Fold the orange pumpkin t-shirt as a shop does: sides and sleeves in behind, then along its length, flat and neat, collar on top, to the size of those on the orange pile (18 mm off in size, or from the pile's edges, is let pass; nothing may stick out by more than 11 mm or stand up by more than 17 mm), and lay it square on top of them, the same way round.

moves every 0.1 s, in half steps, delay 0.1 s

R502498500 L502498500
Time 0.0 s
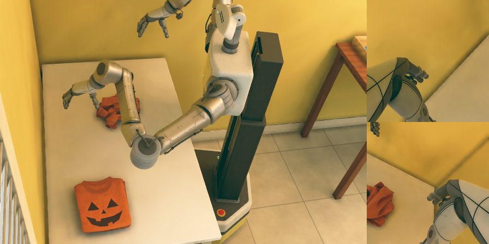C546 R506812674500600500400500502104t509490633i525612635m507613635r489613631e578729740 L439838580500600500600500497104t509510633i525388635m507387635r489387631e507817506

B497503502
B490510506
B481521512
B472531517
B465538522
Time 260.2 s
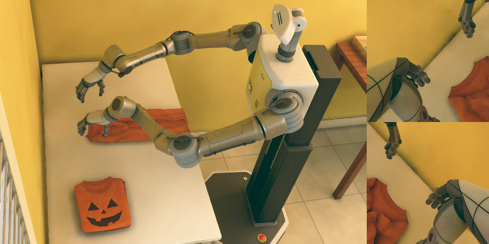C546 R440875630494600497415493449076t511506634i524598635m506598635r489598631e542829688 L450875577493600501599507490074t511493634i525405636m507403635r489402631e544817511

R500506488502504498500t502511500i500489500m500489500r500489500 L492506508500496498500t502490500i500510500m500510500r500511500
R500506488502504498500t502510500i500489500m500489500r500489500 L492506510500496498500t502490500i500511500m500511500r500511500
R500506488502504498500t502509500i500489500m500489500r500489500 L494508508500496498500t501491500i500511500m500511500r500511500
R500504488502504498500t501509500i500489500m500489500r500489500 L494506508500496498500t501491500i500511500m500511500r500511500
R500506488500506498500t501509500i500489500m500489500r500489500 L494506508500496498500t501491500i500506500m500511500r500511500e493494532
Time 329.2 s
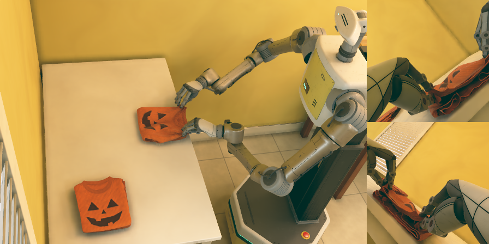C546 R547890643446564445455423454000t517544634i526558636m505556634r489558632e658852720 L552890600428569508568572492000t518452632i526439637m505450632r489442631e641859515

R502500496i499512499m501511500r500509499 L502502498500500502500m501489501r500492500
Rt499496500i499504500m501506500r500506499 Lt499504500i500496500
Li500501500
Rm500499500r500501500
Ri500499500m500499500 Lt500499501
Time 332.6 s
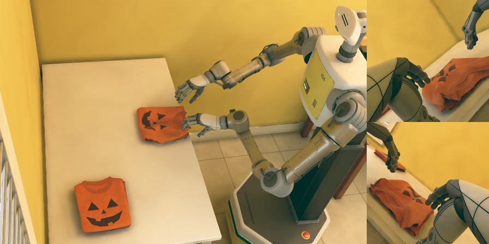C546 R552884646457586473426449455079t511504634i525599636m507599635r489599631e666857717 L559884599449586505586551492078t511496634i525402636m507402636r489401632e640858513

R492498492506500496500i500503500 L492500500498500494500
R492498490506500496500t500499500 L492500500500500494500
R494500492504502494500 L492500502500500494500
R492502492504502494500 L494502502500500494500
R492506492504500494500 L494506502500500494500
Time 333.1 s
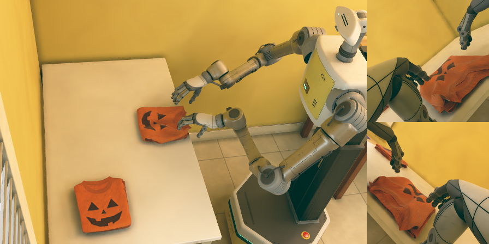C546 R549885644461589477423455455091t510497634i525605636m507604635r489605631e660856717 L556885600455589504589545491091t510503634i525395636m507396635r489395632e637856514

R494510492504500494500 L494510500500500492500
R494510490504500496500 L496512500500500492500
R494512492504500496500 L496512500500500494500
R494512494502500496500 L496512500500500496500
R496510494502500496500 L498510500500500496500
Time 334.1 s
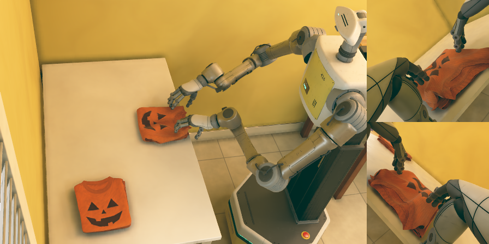C546 R546890642467593481420462453091t510497634i525605636m507604635r489605631e654856714 L554890601462593504592538491091t510503634i525395636m507396635r489395632e635856517

R502504500 L502504498
R502510500 L502510498
R504518498 L502518498
R504522498500498498500 L502522498e500502502
R502522498 L504522498
R502520500 L502520498500500500500
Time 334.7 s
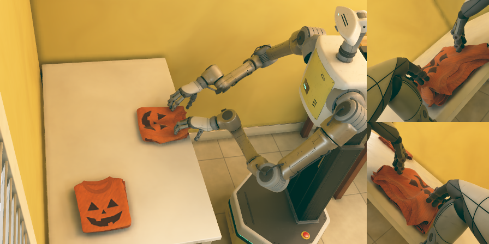C546 R546894642468593481420463453091t510497634i525605636m507604635r489605631e654857714 L554894601463593504592538491091t510503634i525395636m507396635r489395632e636856517

R502516498 L502516500
R504510498 L502510500
R502504498 L504504498
hold
hold
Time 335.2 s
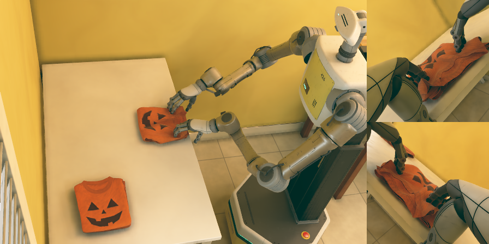C546 R546898642468593481420463452091t510497634i525605636m507605635r489605631e655858713 L554898601463593504592538491091t510503634i525395636m507396635r489395632e637857518

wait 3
L500500498
R502500498
Rm499500500
hold
hold
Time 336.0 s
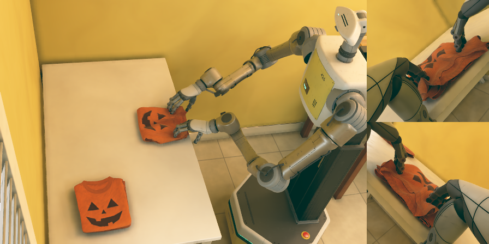C546 R546898642468593481420463452091t510497634i525605636m506605635r489605631e655858712 L554898601463593504592538491091t510503634i525395636m507395635r489395632e637857518

hold
R504498500m500499500 L504500500
R506498500 L506500500
R508498500m501499500 L510498500
R510498502 L514498501
R514500501 L516500501
R514500501 L518500503
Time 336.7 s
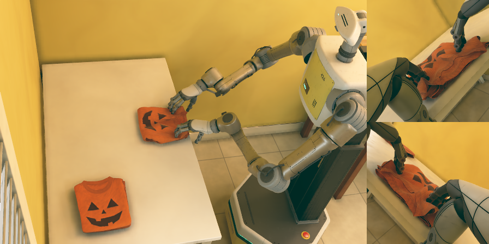C546 R548898642468593481420463452092t510497634i525605636m507605635r489605631e656858713 L555898601463593503592538491091t510503634i525395636m507395635r489395632e638858518

R514500501 L518500503
R514500501 L518500503
R514500501 L516500501
R514500501 L516500501
R514500501m500498500 L516500501
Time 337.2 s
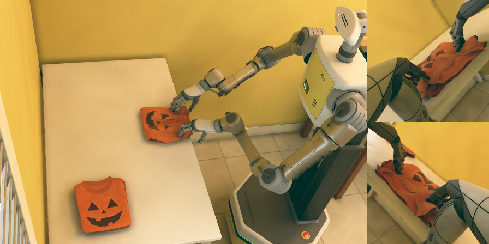C546 R551898643468593481420463452092t510497634i525605636m507605635r489605631e659858714 L560899602463593504592538491092t510503634i525395636m507395635r489395632e640860518

R516500501 L518500501
R514502501 L518500501
R512502500 L514500501
R508500500 L510500502m499501500
Ri499499500m500497501
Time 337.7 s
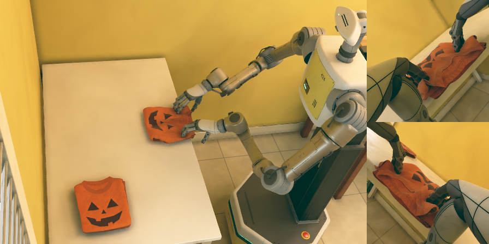C546 R554899644468593481420463452092t510497634i525605636m507606635r489605631e662859714 L563899603462593504592538491092t510503634i525395636m507395635r489395632e642861518

Li500501500
Li500501499
Li500502499
Rm500496500
Lm501501499
hold
Ri501499499 L502498498i500500501m501501500
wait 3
Ri500500501
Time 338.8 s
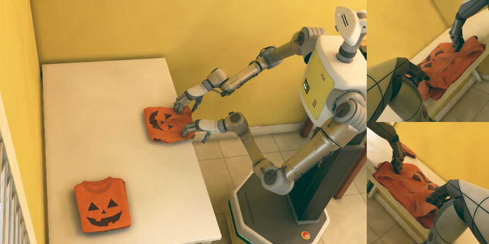C546 R554899644468593481420463452091t510497634i525604635m507605635r489605631e663859715 L564899603463593504592538491091t510503634i525396635m507395635r489395632e642861518

R504500498 L504500500
R506500500 L508500500
R508500500 L512500502i501500500
R508502500 L514500501
Ri499500500
hold
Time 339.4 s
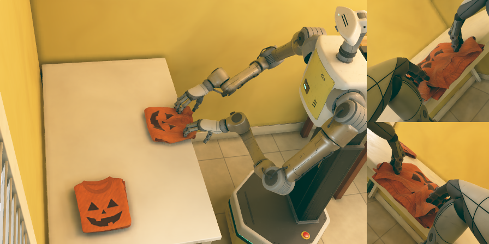C546 R555899644468593481420462452091t510497634i525604635m506605635r489605631e664859715 L566899603462593504592538491091t510503634i526395635m507395635r489395632e643862518

hold
R502494498498502504500t500501500 L500494500500498506500t500501499i499501500m499502500
R502488498494502512500t501504500i500496500m500495500r500496500 L500488500501498514500t500498499i499505500m500505500r500503500
R500488498489504520500t501505500i500495500m500495500r500495500 L498486500503498522500t501497500i499505500m500505500r500504500
R500490498487504525500t501505500i500495500m500495500 L496488500503496528500t501494500i500505500m500505500r500504500
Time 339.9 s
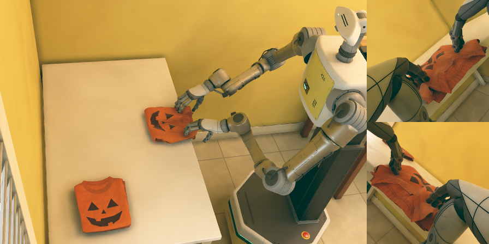C546 R555897644462590478422456454086t510500634i524602635m506602635r489603631e666860713 L565898603456590503590544492087t510502634i525398635m507398635r489396632e644863518

R500496496485504529500t501504500i500495500m500496500r500495500 L496496500503496532500t501494500i500504500m500504500r500504500e508506506
R498502496485504531500t500509501i500495501r500493500 L496502500501496534500t501495500r500504500
R498506496485504529500t500501500i501499500m500499500r500499500 L494506500501498532500t500493500i500505500m500503500r500507500
R498506494483504529500t500505500i500497500m500498500r500498500 L494506502503498532500t500499500i500501500m500501500r500502500
R496506494483504531500t500498500i500501500m500499500r500501500 L494506502503498532500
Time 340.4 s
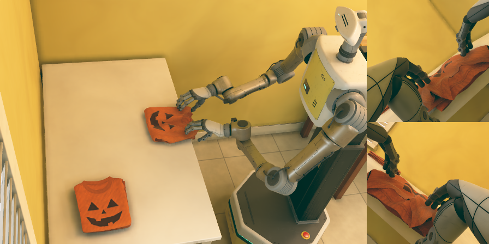C546 R553897643441574468435433465073t511507634i525596636m506597635r489597631e679870701 L563897604433574503574567496072t511493634i525405635m507404635r489404632e647865520

R496506492485504531500 L494506502501496534500
R496504492485504529500i500501500 L490504500501496534500
R496502492485504529500 L490502502501496532500
R496502492487504527500 L492502502501498528500
R496502494489504524500 L492502502501498526500
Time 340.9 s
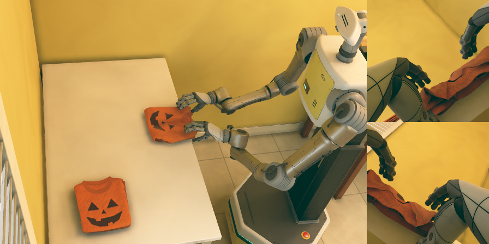C546 R551897641423551461454414478074t511506634i525596636m506596635r489597631e683876685 L559897605414551502551586499074t511494634i525404635m507404635r489403632e647866526

R496500494491504518500 L494502500501498522500
R498500496493502514500 L496500500501498514500
L498498498500498506500
R500498498 L500498498500500502500
hold
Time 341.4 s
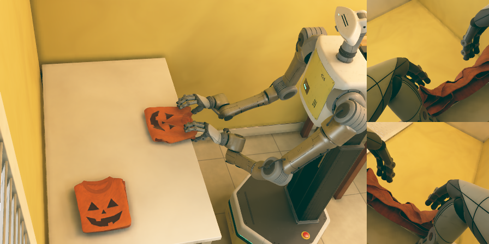C546 R550898640416538460466407484074t511506634i525596636m506596635r489597631e681878678 L558897605408538500538592500074t511494634i525404635m507404635r489403632e645865532

L502498498
hold
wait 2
R500500498
hold
hold
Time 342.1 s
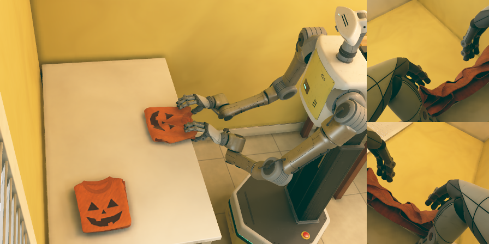C546 R549898640417538460465408484074t511506634i525596636m506596635r489597631e680878678 L558897605408538501538592500074t511494634i525404635m507404635r489403632e645865532

hold
R508496502t500501500i500498500m500497500r500497500 L506498500t501496500i500504500m500504500r500503500
R514496501t501503500i500497500m500495500r500495500 L510496502t501495500i500505500m500505500r500504500
R512496502i500497500m500495500 L510496500t501495500i500505500m500505500r500505500
R506496500i500496500m500495500r500495500 L506498500t501495500i500505500m500505500r500505500
Rt501503500m500495500r500495500 L504498498t501495500i500505500m500505500r500505500
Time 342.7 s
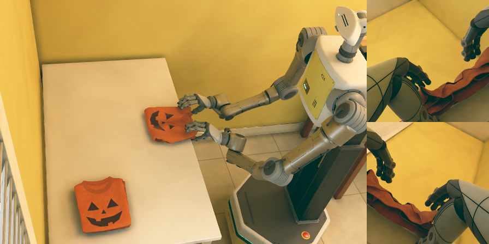C546 R551897640417538460465408484069t512508634i525593636m506592635r489592631e682878679 L559897605408538501538592500065t512490634i525409635m507408635r489407632e646866532

R504498500i500496500m500495500r500495500 L504498500t501495500i500505500m500505500r500505500
Rt501503500i500496500m500495500r500495500 Lt501496500i500505500m500505500r500505500
R506496500t501504500i500496500m500495500r500495500 L504496500t501496500i500505500m500505500r500505500
Rt501504500i500496500m500495500r500495500 L506496498t501496500i500505500m500505500r500505500
R504496500t501504500i500495500m500495500r500495500 Li500505500m500505500r500505500
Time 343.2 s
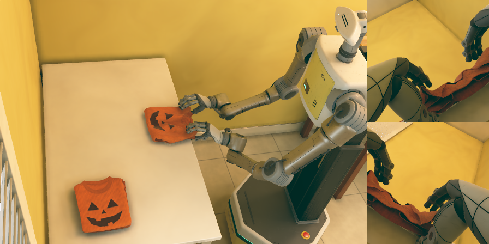C546 R552897641417538460465408484058t512512634i524588636m506584635r489585631e683878679 L559897605408538501538592500051t513483634i525416635m506416635r489415632e646866532

Rt501504500i500495500m500495500r500495500 L504498500t501497500i500505500m500505500r500505500
R504498498t501505500i500495500m500495500r500495500 L504496500t500497500i500505500m500505500r500505500
R506496498t501505500i500494500m500495500r500495500 L504496500t501497500i500505500m500505500r500506500
R506496500t501505500i500494500m500495500r500495500 L504496500t500497500i500505500m500505500r500506500
Rt501505500i500494500m500495500r500495500 L504498500t501497500i500505500m500505500r500506500
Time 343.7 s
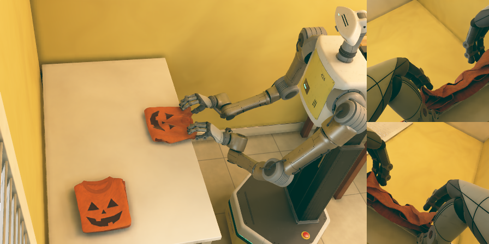C546 R552897641417538460465408484043t513519634i524580636m506576635r489577631e683878679 L560897605408538501538592500038t514479634i525424635m506424635r489423632e646866531

R504496500t501505500i500494500m500495500r500495500 L504498500t501497500i500505500m500505500r500506500
Rt501505500i500494500m500495500r500495500 L504498498t501497500i500505500m500505500r500506500
Rt501505500i500494500m500495500r500495500 L506496498t501496501i500505500m500505500r500506500
R504496500t501505500i500494500m500494500r500495500 Li500505500m500505500r500506500
Rt501505500i500494500m500494500r500495500 L504498500t501496500i500505500m500505500r500506500
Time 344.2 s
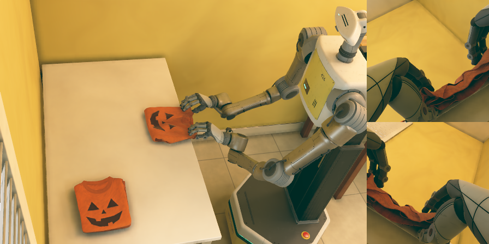C546 R553897641417538460465408484028t515526634i524570636m506569636r489569631e684877679 L561896605408538501538592500026t515474634i525432635m506432635r489432632e647866531

R504496500t501505500i500493500m500494500r500495500 L504498500t501494500i500505500m500505500r500506500
R504496498t501505500i500493499m500494499r500495500 Lt501494500i500505500m500505500r500506500
Rt501505500i500493499m500494499r500494500 Lt501495500i500506500m500505500r500506500
Rt501505500i500494500m500494499r500494500 Lt501495500i500506500m500505500r500506499
Rt501505500i500495500m500494500r500494500 Lt501494500i500506500m500506500r500506499
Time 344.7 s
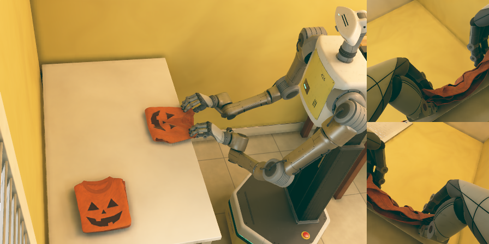C546 R553896641417538460465408484012t516533634i525560635m506561636r489561632e685877680 L561896606408538501538592500012t516467634i525439636m506439636r489442632e647866531

Rt501506500i500494500m500494500r500494500 Lt501494500i500507499m500506499r500505500
Rt501507500i500493499m500493499r500494500 Lt501493500i500507498m500507499
Rt501508499m500496498 Lt501495499i499504499m500503499
R502500500t502518494i498490496m499491495 Lt502481494i497512496m499508496
Rt504533487i495483492m499486493 Lt504466487i494519492m499512494
